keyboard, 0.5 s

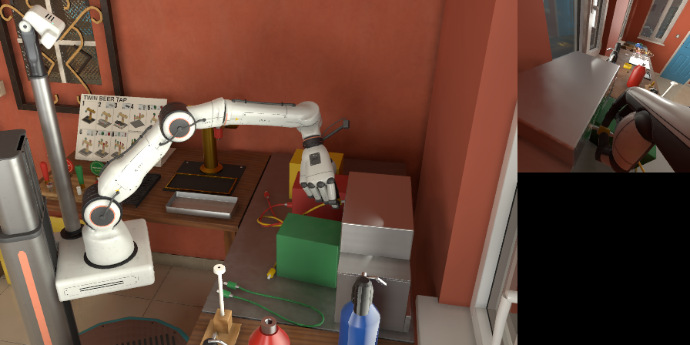R 230 872 1397, 36 93 -4, -17 3 -99, 2, tips 21 50 154, 26 83 157, 9 64 89, -14 61 80, -32 59 72. Base. Camera 1072, -1 48 88, 100 2 0

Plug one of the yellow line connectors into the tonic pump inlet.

> d2 r3 w1 x2
